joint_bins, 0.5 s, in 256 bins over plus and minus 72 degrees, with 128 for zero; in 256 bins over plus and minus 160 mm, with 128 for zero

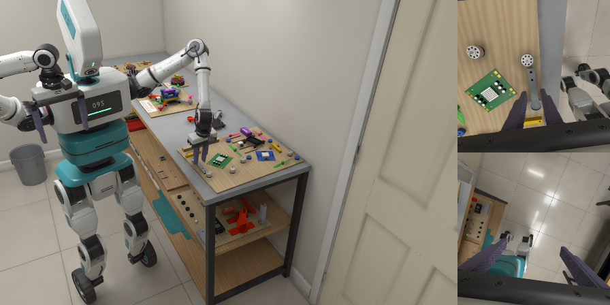R joints 155 42 -113 106 -39 102 -121, 318 -194 403, 0 0 -100, 0 -100 0, 128. L joints -38 135 6 117 -62 52 24, 330 363 56, -19 3 -98, -12 -99 0, 32. Torso joints 395. Base. Camera 1452 -514 1020, -61 58 -54, 67 74 3

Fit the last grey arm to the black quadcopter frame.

128 128 128 128 128 128 128 255 120 128 129 127 123 122 131 63 129 128 128 128
